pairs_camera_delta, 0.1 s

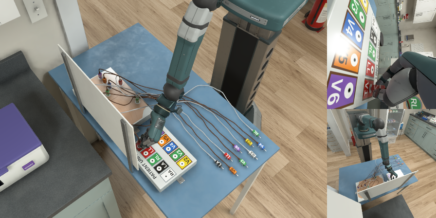R -85 130 1286, -65 52 55, 2 74 -67, 0, tips 12 37 123, 16 57 125, 6 45 63. Base. Camera 1199, 1 -55 -83

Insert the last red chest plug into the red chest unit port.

position x=-1 y=+4 z=+9 rotation rx=+0.5 ry=+0.3 rz=-0.2 thumb thumb_x=+10 thumb_y=+35 thumb_z=-19 index index_x=+8 index_y=-37 index_z=-22 middle middle_x=+0 middle_y=+0 middle_z=+0 | base forward=+0 left=+0 turn_left=+0.0
